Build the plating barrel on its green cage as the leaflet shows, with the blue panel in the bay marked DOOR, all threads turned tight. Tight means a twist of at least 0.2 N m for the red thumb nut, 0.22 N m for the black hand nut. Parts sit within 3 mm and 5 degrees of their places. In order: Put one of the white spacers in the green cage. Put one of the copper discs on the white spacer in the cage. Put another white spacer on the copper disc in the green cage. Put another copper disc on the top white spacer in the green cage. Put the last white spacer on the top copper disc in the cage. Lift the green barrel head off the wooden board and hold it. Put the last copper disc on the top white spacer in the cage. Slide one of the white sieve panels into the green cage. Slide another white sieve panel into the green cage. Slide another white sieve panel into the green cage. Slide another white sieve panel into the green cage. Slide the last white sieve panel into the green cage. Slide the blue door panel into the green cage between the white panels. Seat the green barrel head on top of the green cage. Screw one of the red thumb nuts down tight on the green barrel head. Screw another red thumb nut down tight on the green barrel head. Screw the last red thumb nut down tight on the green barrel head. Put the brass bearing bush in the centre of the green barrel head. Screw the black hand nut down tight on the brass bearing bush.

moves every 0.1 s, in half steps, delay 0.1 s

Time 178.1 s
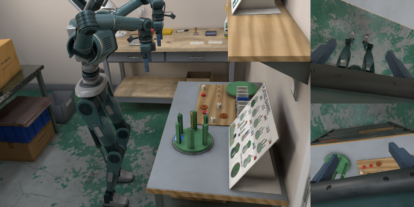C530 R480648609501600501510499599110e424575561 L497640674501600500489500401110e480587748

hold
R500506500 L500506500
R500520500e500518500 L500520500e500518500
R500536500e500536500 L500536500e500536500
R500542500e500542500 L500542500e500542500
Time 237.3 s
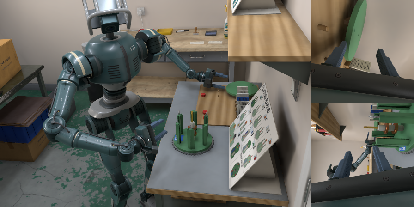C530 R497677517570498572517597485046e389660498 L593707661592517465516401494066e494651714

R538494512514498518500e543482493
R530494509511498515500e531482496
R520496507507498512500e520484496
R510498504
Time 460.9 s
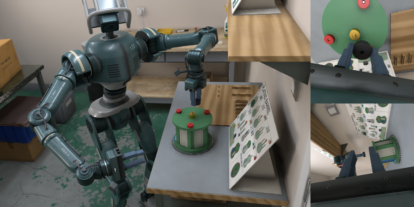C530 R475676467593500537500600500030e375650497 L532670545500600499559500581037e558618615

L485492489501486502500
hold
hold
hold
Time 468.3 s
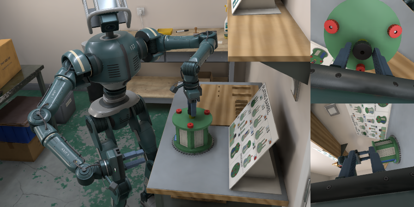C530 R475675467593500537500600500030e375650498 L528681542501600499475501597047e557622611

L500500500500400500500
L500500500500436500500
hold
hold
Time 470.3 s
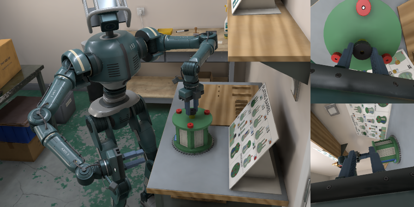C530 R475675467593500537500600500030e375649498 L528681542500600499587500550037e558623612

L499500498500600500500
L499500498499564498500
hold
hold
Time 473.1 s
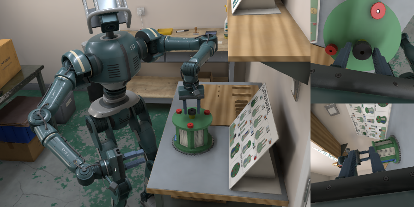C530 R475676467593500537500600501030e375650498 L528681542501600499400501498047e558626611

L500498500498392501500
L500502500500392500500
L500502500500392500500
L500500500500392500500
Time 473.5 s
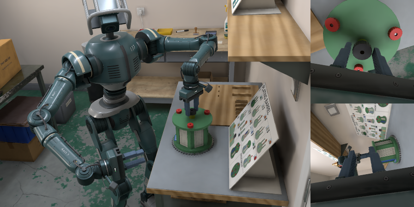C530 R475675467593500537500600500030e375651498 L528681542501600499442500419047e558626611

L500500500498392501500
L500500500498392501500e500490500
L500500500500394500500
L500500500500392500500
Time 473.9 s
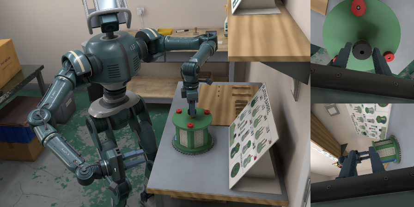C530 R475675467593500537500600500030e375650498 L528681542501600499520499402047e558624611

L500502500500394500500
L500500500498392501500
L500500500498390501500
L500500500500392500500
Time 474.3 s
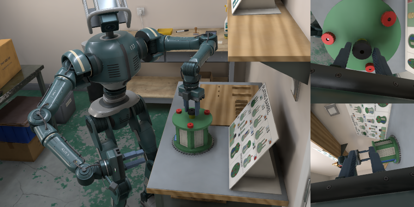C530 R475675467593500537500600500030e375650498 L528681542500600499580499440047e558625611

L500500500500394500500e500494500
L500500500500392500500
L500500500500392500500
L500500500500392500500
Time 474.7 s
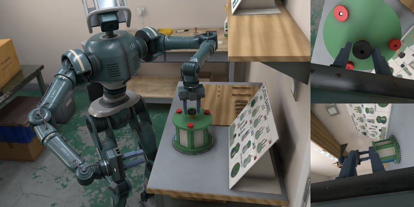C530 R475675467593500537500600500030e375649498 L528681542501600499598500518047e558624611

L500500500500394500500e499490503
L500500500498392501500
L498498501498392501500
L500498500500392500500
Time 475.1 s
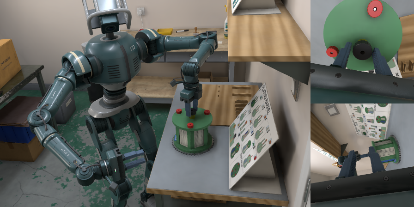C530 R475676467593500537500600501030e375651498 L528681542500600499555501584047e557623611

L500500500500392500500
L500500500500392500500
L500500500500390500500
L500500500500392500500
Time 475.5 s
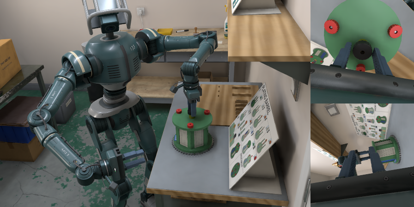C530 R475675467593500537500600500030e375650498 L528681542501600499476501597047e557622611

L500500500500398500500e500492500
L500502500501438502500
L500502500500478500500
hold
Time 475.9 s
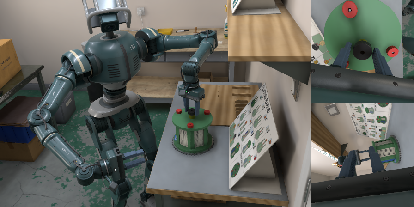C530 R475675467593500537500600500030e375650498 L528681542500600499426501567047e557621611

L500498500500500500460
L500498500500502500460
L500500500498502501460
L500500500498500501461
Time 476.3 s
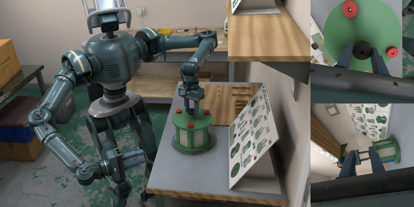C530 R475675467593500537500600500030e375650498 L528681542501600499426501567039e557621611

L500500500500506500500
L500500500500546500500
L500500500500588500500
L500500500500604500500
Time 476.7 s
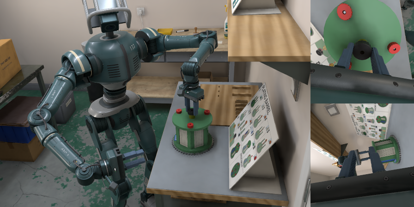C530 R475675467593500537500600500030e375650498 L528681542500600499444501583038e557622611

L500500500500606500500
L500500500502608499500e499498498
L500500500500608500500
L500500500500606500500
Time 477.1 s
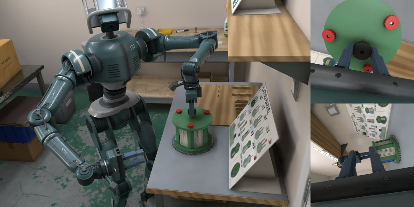C530 R475675467593500537500600500030e375650498 L528681542500600499523501597038e558623611

L500500500501608497500
L500500500499608498500
L499500498500608500500
L499500498502608499500e499498498
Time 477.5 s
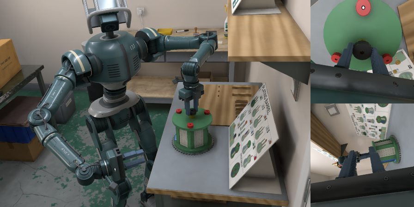C530 R475675467593500537500600500030e375650498 L528681542500600499586501551038e558624612

L499500498499610498500
L499500498499608498500
L499500498499608498500
L499500498499608498500
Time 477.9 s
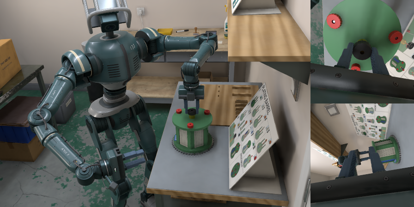C530 R475675467593500537500600500030e375650498 L528681542500600499595500470038e558624611

L499500498499606498500
L499500498499608498500
L499500498499600498500e499498498
L499500498499562498500
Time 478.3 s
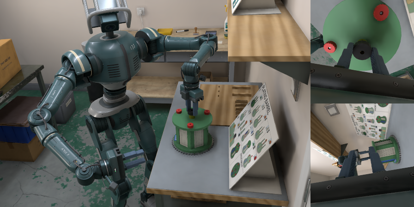C530 R475675467593500537500600500030e375650498 L528681542500600499544499410038e558626611

hold
hold
hold
L499500498500546500500
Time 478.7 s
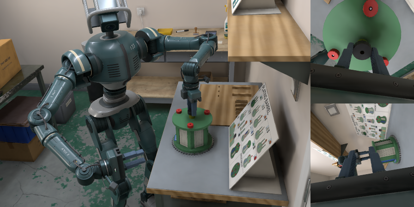C530 R475675467593500537500600500030e375650498 L528681542500600499527499404038e558625611

L499500498500592500500
L499500498500606500500
L499500498500606500500
L499500498500608500500e500498500
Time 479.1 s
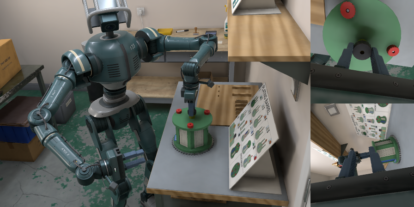C530 R475675467593500537500600500030e375650498 L528681542500600499464500407038e558626611

L500500500500608500500
L500500500500608500500
L500500500500606500500
L500500500500608500500
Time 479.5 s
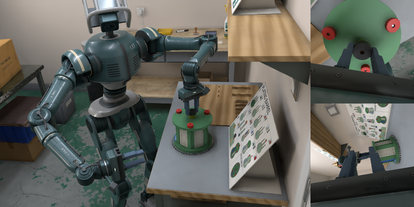C530 R475675467593500537500600500030e375650498 L528681542500600499407500464038e558626611

L500500500500600500510
L500500500500562500509
L500500500500522500500
hold
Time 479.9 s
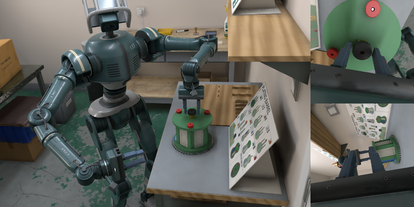C530 R475675467593500537500600500030e375650498 L528681542500600499402500521047e558627611

L500500500500492500500
L500500500500454500500e500494500
L500500500500414500500
L500500500500396500500
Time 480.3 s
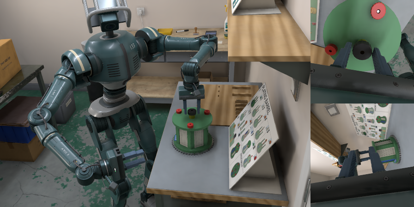C530 R475675467593500537500600500030e375649498 L528681542500600499400500497047e558627611

L500502500500392500500
L500500500500394500500e498492501
L500500500500392500500
L500498500500390500500
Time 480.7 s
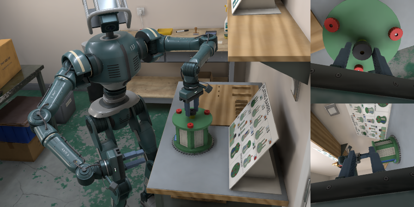C530 R475676467593500537500600501030e375650498 L528682542501600499434500425047e558626611

L500498500498392501500
L500500500498394501500
L500500500500392500500
L500500500500392500500
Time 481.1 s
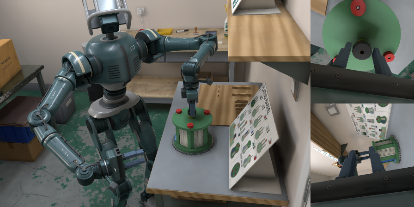C530 R475675467593500537500600500030e374651497 L528681542501600499510499401047e558625611

L500500500500394500500
L500500500500392500500e500490500
L500500500498392501500
L500500500498392501500
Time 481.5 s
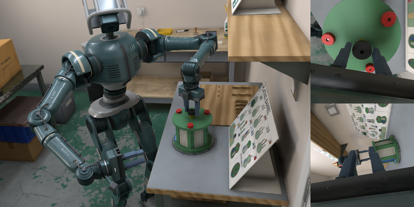C530 R475675467593500537500600500030e375650498 L528681542501600499580499439047e558625611

L498502501500392500500
L500500500500392500500
L500500500500392500500
L500500500500394500500
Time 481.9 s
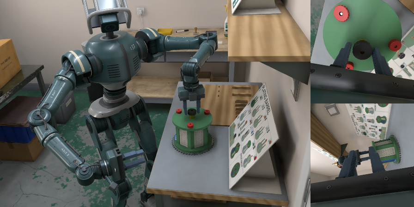C530 R475675467593500537500600500030e375650498 L528681542501600499599500517047e558624611

L500500500500392500500e500494500
L500500500498392501500
L500500500498392501500
L500502500500392500500
